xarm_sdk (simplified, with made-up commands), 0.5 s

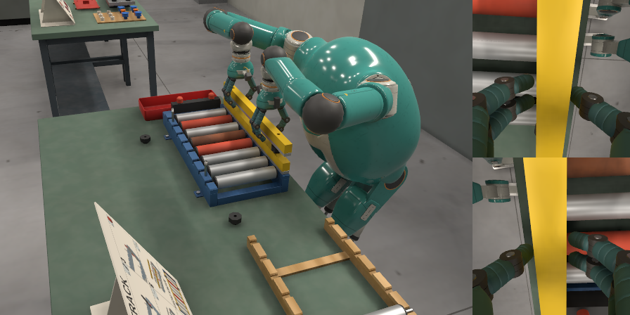R 342 -151 133, 0 0 -100, 100 0 0, 34, tips 0 -26 146, 12 25 147, -12 25 147. L 344 91 130, -1 0 -100, -100 1 1, 35, tips 0 27 145, 12 -25 147, -12 -25 146. Base. Camera 927 1214 796, -34 -79 -51, -93 37 3
right.set_servo_cartesian([341.5, -150.5, 132.7, -179.8, 0.0, 90.0])
right.set_gripper_position(232)
right.move_thumb(0.0, -26.4, 145.8)
right.move_index(11.5, 25.2, 146.6)
right.move_middle(-11.5, 25.2, 146.8)
left.set_servo_cartesian([343.8, 91.4, 129.6, 179.6, 0.2, -90.3])
left.set_gripper_position(234)
left.move_thumb(0.0, 26.7, 145.5)
left.move_index(11.5, -25.2, 146.5)
left.move_middle(-11.5, -24.9, 146.4)
base.move(0.0, 0.0, 0.0)

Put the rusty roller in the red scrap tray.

right.set_servo_cartesian([353.0, -142.8, 193.3, -179.8, 0.0, 96.4])
right.set_gripper_position(277)
right.move_thumb(0.0, -29.9, 145.7)
right.move_index(11.5, 28.7, 146.5)
right.move_middle(-11.5, 28.1, 146.7)
left.set_servo_cartesian([345.8, 94.0, 190.3, 180.0, 0.5, -90.8])
left.set_gripper_position(277)
left.move_thumb(0.0, 30.2, 145.4)
left.move_index(11.5, -28.1, 146.5)
left.move_middle(-11.5, -28.8, 146.4)
base.move(0.0, 0.2, 0.0)
